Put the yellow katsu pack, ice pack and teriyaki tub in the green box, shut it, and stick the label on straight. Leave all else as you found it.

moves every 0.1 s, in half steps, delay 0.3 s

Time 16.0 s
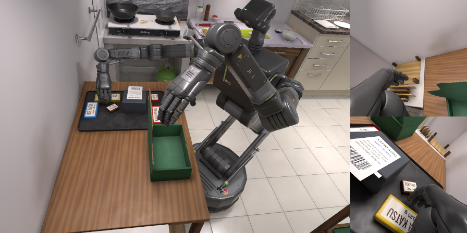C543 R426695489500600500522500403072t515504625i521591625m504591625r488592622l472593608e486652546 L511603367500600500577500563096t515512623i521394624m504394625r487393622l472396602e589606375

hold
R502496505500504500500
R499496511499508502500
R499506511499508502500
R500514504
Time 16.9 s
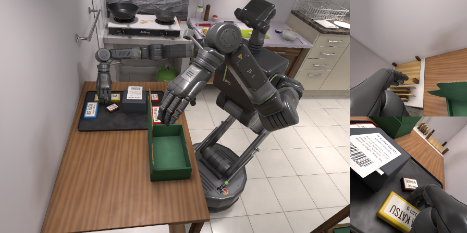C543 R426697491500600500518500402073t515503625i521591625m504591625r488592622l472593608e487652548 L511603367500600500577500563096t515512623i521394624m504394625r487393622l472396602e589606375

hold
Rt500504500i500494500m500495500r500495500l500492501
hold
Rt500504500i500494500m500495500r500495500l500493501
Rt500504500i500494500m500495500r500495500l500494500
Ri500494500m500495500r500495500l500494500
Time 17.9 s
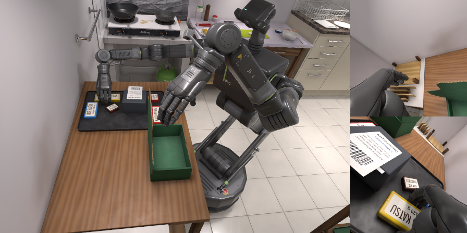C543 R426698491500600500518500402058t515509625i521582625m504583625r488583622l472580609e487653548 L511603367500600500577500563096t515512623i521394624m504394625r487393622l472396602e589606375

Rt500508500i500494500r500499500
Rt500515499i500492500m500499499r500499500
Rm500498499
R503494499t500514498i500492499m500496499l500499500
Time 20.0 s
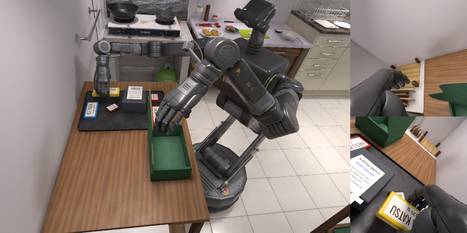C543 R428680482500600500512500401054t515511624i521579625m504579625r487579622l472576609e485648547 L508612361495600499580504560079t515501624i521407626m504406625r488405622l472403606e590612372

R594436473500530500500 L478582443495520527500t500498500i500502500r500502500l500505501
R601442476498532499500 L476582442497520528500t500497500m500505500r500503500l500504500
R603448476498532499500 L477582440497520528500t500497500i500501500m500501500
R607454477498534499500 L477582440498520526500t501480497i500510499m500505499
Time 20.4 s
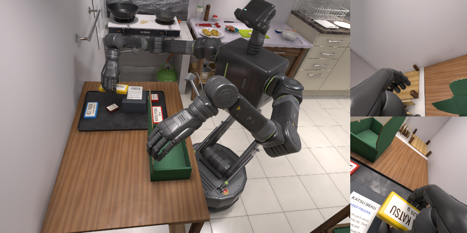C543 R443667474499600500494500400054t515511624i521579625m504579625r487579622l472576609e486645554 L502627350480598499585518550060t515489625i521414626m504414625r488416622l473414610e597627366

R608460476500536500500 L477582440496518525500t500501500i500501500m500502500
R610466472500536500500 L478578443497516523500t500506500i500500499m500501500
R609472469498536499500 L478574448497514519500i500497500
R607478464498538499500 L481560458498510512500
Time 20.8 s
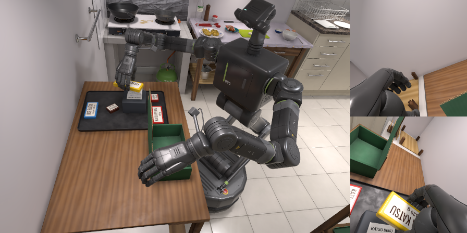C543 R462658470499600500472500404054t515511624i521579625m504579625r487579622l472576609e489642561 L496643339464593501587534537043t516478624i521421625m504419625r488417622l473416609e602641364

R607486460499540497500 L486544470498506508500
R603494451499538497500 L492520485
R602498443498538499500e471488380 L499506493
R595506432498538499500e476468370
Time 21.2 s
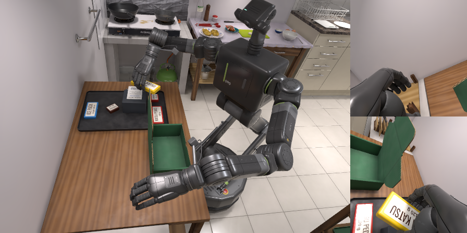C543 R483653464499600500450500414054t515511624i521579625m504579625r487579622l472576609e487640557 L492657329454589503585543529055t515488624i521418625m504418625r488417622l473416609e601649367

R586512423498538499500e485442365
R574522415501538498500e495432364
R561528410501536498500e509428367
R546534404498536499500e522430373
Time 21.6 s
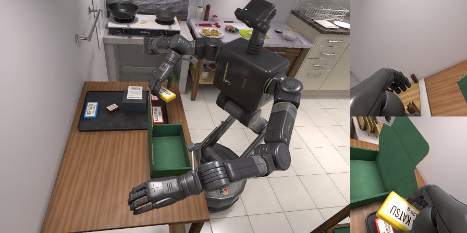C543 R501654452500600500430500429054t515511624i521579625m504579625r487579622l472576609e481638536 L491659328453588502585545528055t515488624i521418625m504418625r488417622l473416609e600650368

R535538401498534499500e531436383
R521542400498534499500e537446391
R511546402500532500500e544460396
R500552405500530500500e546480404
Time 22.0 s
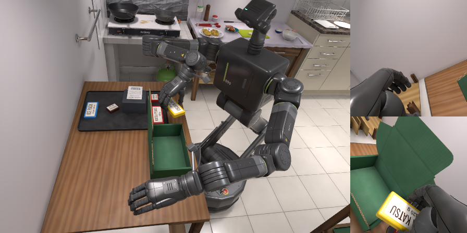C543 R512661434500600501414500448054t515511624i521579625m504579625r487579622l472576609e482624510 L491659328453588503585544528055t515488624i521418625m504418625r488417622l473416609e600650368

R495558407498528499500e549504408
R490564413497528501500e546530418
R485574422497526501500e540552428
R484582440498522499500e534558444
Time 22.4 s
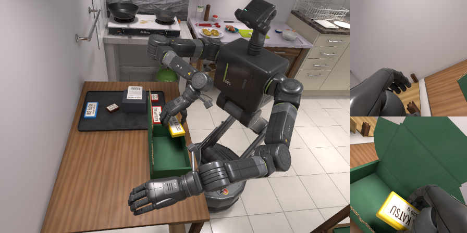C543 R514670415500600501405500467054t515511624i521579625m504579625r487579622l472576609e490616489 L491659327453588503585544528055t515488624i521418625m504418625r488417622l473416609e600651367

R487586457498516499500t501514499i499493499m501497500r501497499e531558455 L500498504
R492570477498512499500e521546473
R498554492e512536486
R500538500
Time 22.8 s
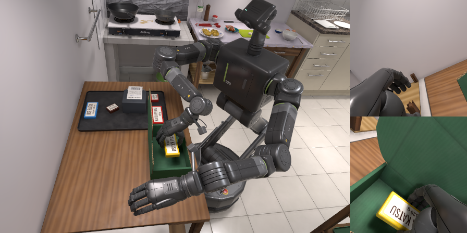C543 R511685401500600501401500483054t515511624i521579625m504579625r487579622l472576609e498623475 L491659327453588503585544529055t515488624i521418625m504418625r488417622l473416609e600651367

R499530502
R500520504
hold
R501498503
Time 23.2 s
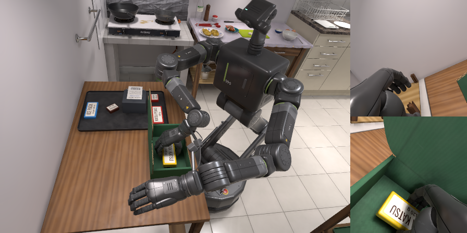C543 R510696398500600500401500487054t516511624i521579625m504579626r488579621l472576609e501630471 L491659328453588503585545528055t515488624i521418625m504418625r488417622l473416609e600650368

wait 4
R498496504t499514498r500499500 L499496506
R497496505
L499496506
L500496504
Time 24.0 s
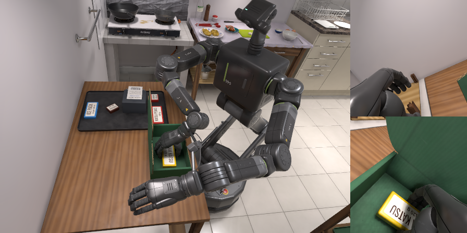C543 R510698398500600500401500487054t516511624i521579625m504579626r488579621l472576609e501632471 L491659328453588503585545528055t515488624i521418625m504418625r488417622l473416609e600650368

hold
hold
R501494503t500508500i500496500m500498500r500499500
R501490503t500501500i500499500m500499500r500499500
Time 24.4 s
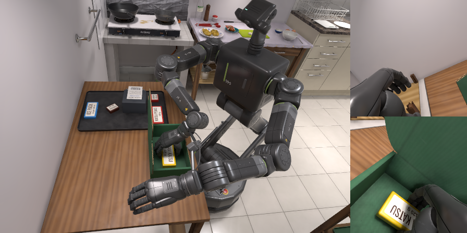C543 R510698398500600500401500487054t515511624i521579625m504580626r488579622l472576609e501632472 L491659328453588503585544528055t515488624i521418625m504418625r488417622l473416609e600650368

R501480503t500499500i500501500m500501500r500501500l500501500
R501470503t500499500i500502500m500502500r500502500l500502500
R501448507t500499500i500502500m500503500r500503500l500503500
R505426516t500497500i500504500m500505500r500505500l500506500e494458508
R513412536t500492500i500509500m500509500r500510500l500514499e485448519
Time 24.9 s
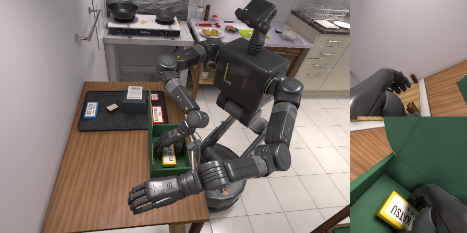C543 R510696398500600500401500487057t515509624i521581625m504580626r488580622l472576609e501632472 L491659328453588503585545528055t515488624i521418625m504418625r488417622l473416609e600650368

R518410555499500502500t500494500e480446530
R520420578t500497500i500505500e475440543
R519430592501500503500l501502500e477426551
R515440601501500503500l501501500e481410562
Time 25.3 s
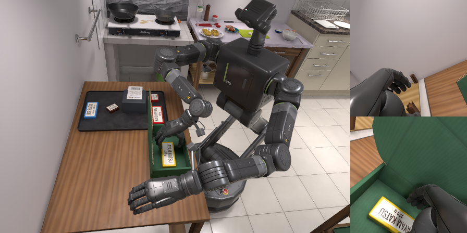C543 R511682402500600500401500487069t515504624i521588625m504588626r488588622l472588609e499624474 L491659328453588503585545528055t515488624i521418625m504418625r488417622l473416609e600650368

R507450606501500503500e487402572
R495458608e486414583
R484466611502500501500e485430592
R465472608501500503500e480454602
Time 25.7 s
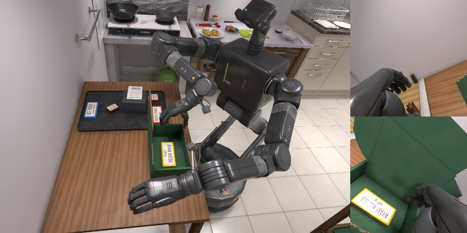C543 R514670417498600499401498487073t515502624i521590625m504590626r488591622l472592608e495611484 L491659328453588503585544528055t515488624i521418625m504418625r488417622l473416609e600650367

R450478603e478474610
R434486594501500503500
R422490583
R409498569501500503500
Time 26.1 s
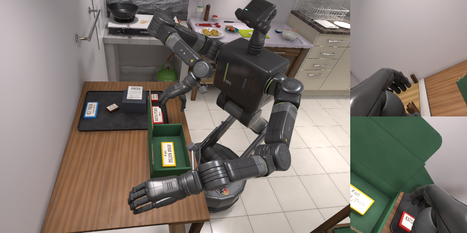C543 R510663440496600499401496487073t515503624i521590625m504590626r488591622l473592608e492596501 L491659328453588503585545528055t515488624i521418625m504418625r488417622l473416609e600650368

R402504557501500503500e488526604
R397508545502500505500e492532588
R393510536e493540578
R392514529500500504500
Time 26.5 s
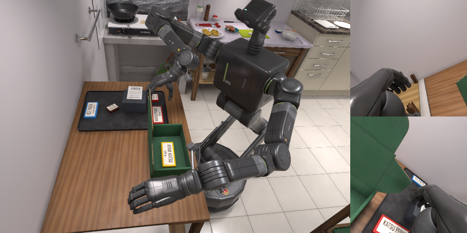C543 R497662453495600499401495487073t515503624i521590625m504590626r488591622l473592608e487598524 L491659328453588503585545528055t515488624i521418625m504418625r488417622l473416609e599650368

R391518522
R391520514500500504500
R391522510
R391524505500500504500
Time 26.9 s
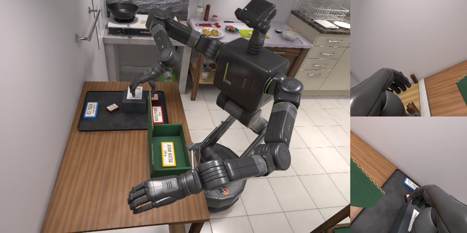C543 R474664461493600499401493486073t515503624i521590625m504590626r488591622l473592608e485605540 L491659328453588502585545528055t515488624i521418625m504418625r488417622l473416609e600650368

R391526501e495518497
R393528497498500504500e494512486
R393530493498500504500
R396534490
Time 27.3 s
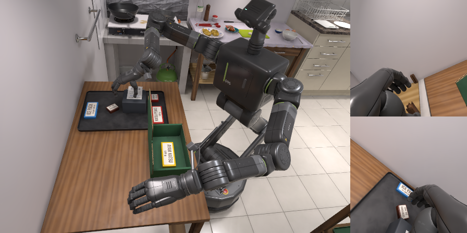C543 R452669463491600500401491486073t515503624i521590625m504590626r488591622l473592608e485611545 L491659328453588502585544528055t515488624i521418625m504418625r488417622l473416609e599650368

R396536488500500504500
R401536486
R405538486
R424536485e493520449
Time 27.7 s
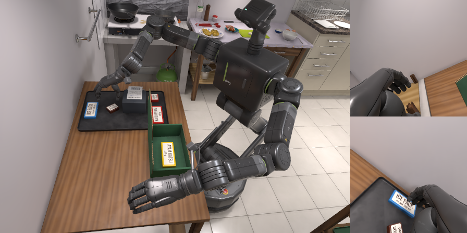C543 R431676462490600499401490486073t515503624i521590625m504590626r488591622l473592608e483614542 L491659328453588502585544528055t515488624i521418625m504418625r488417622l473416609e600650368

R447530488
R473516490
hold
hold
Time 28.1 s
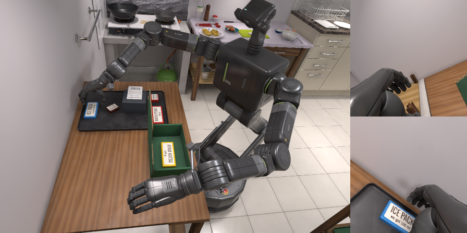C543 R415683460489599500402489486073t515503624i521590625m504590626r488591622l473592608e481619533 L490659328453588502585544528055t515488624i521418625m504418625r488417622l473416609e600650368

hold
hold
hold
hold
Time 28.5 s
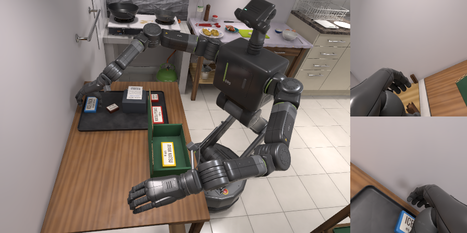C543 R411685459489599499402489486073t515503624i521590625m504590626r488591622l473592608e481620530 L491659328453588502585545528055t515488624i521418625m504418625r488417622l473416609e600650368

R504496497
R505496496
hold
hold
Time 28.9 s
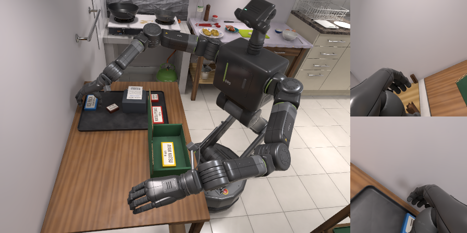C543 R411685459489599499402489486073t515503624i521590625m504590626r488591622l473592608e481620530 L491659328453588502585544528055t515488624i521418625m504418625r488417622l473416609e600650368

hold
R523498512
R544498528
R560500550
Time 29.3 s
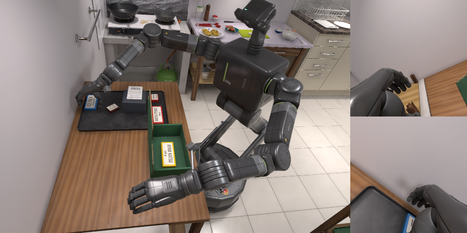C543 R412685458489599499402489486073t515503624i521590625m504590626r488591622l473592608e481620529 L491659328453588502585544528055t515488624i521418625m504418625r488417622l473416609e600650368

R555502568
R527504582
R492508584e516504567
R452508565e507502529
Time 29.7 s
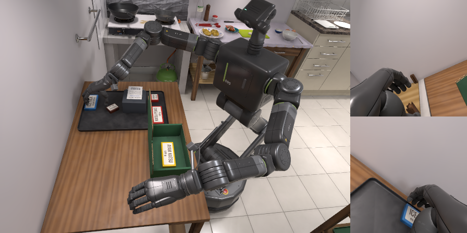C543 R420685464488599499402488486073t515503624i521590625m504590626r488591622l473592608e482620537 L491659328453588503585545528055t515488624i521418625m504418625r488417622l473416609e600650368

R428506537
R429502510
R447500497
R473496495
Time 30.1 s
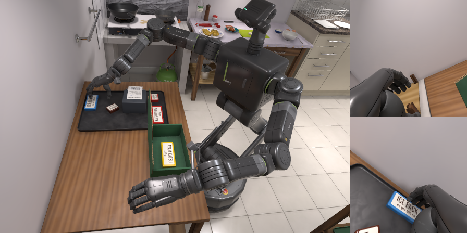C543 R416687478489599499402489486073t515503624i521590625m504591626r488591622l473592608e484621550 L491658329453588502585545528055t515488624i521418625m504418625r488417622l473416609e600650368

hold
hold
hold
hold
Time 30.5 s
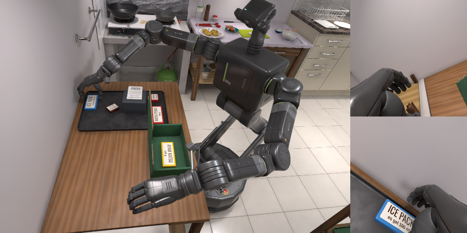C543 R407688478489599499402489486073t515503624i521590625m504591626r488591622l473592608e483622544 L490659328453588502585544528055t515488624i521418625m504418625r488417622l473416609e600650368

R503518499
R503534499500502500500
R504544500
R506534501
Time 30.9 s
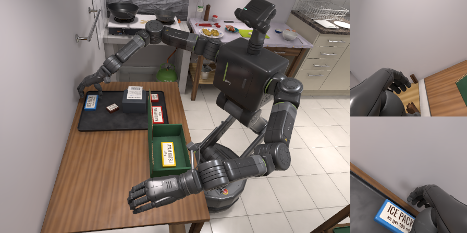C543 R407687479489599499402489486073t515503624i521590625m504591626r488591622l473592608e483622545 L491659328453588502585544528055t515488624i521418625m504418625r488417622l473416609e600650368

R515520501500500496500
R521504502500500491500
R528494503501500489500
R529494504501500489500m500500499
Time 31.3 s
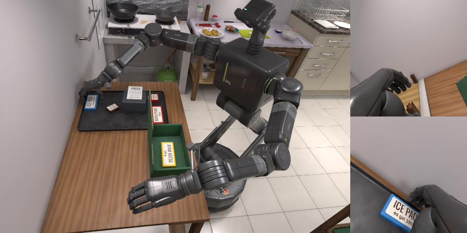C543 R407695479489599499401489487073t515503624i521590625m504591626r488591622l473592608e482625543 L490659328453588502585544528055t515488624i521418625m504418625r488417622l473416609e600650368

R529494504501500489500e501488503
R526494502501500489500
R517494502
R511496501502500496500
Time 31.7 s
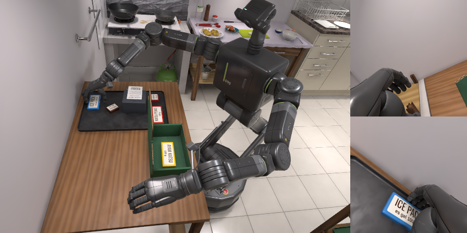C543 R412695479495600499401495487074t515503624i521591625m504591626r488591622l473592608e483625545 L491659328453588502585545528055t515488624i521418625m504418625r488417622l473416609e600650368

Rm500499500
Ri501499500
Rm499499501
R500498500498498504500
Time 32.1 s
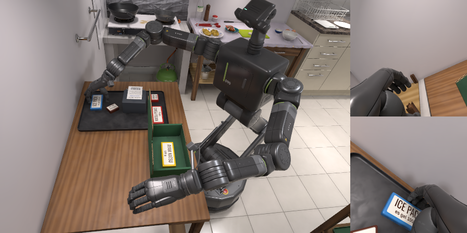C543 R415695480500600500401500487074t515503624i521591625m504592625r488591622l473592608e483623546 L491659328453588502585544528055t515488624i521418625m504418625r488417622l473416609e600650368

R498500499498496512500
R499502502498494517500i499500500
R504502502497494514500m501500500
R510500503499496506500
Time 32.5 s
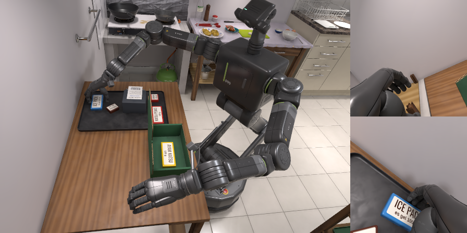C543 R415695479499600500401499486073t515503624i522590625m503591626r488591622l473592608e483623546 L491659328453588502585544528055t515488624i521418625m504418625r488417622l473416609e600650368

R519496503500498496500
R522492505502500488500
R525492504503500486500
R520494504502500488500
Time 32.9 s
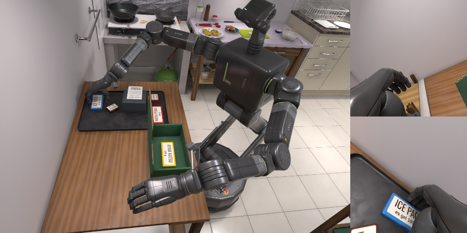C543 R415696480491600499402491483073t515503624i521591625m504591626r488591622l473592608e484624548 L491659328453588502585544528055t515488624i521418625m504418625r488417622l473416609e600650368

R512496502m500499499
R506496501
hold
hold
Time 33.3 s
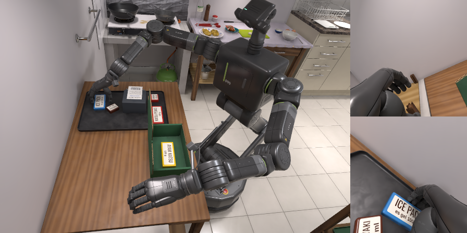C543 R419695480500600500401500483074t515503624i521591625m504591626r488591622l473592608e484623549 L491659328453588502585544528055t515488624i521418625m504418625r488417622l473416609e600650368

R496496500
R491496500500498500500
R489500499
R492504498500496500500
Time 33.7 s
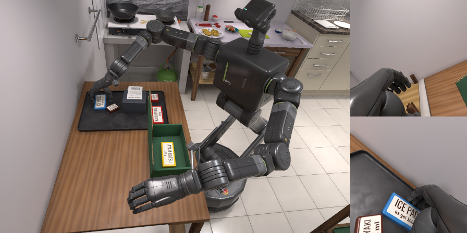C543 R419695480500600500401500483073t515503624i521591625m504591625r488591622l473592608e484623550 L491659328453588502585544528055t515488624i521418625m504418625r488417622l473416609e600650368

R496508500
R500512500
hold
R503502499
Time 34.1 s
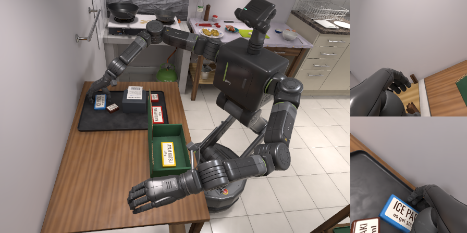C543 R417696480500600500402500482073t515503624i521591625m504591625r488591622l473592608e484623548 L490659328453588502585544528055t515488624i521418625m504418625r488417622l473416609e600650368

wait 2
Rt500506500i500495500m500495500r500495500l500495501
hold
Rt500506500i500495500m500495500r500495500l500495501
Rt500505500i500495500m500495500r500495500l500495500
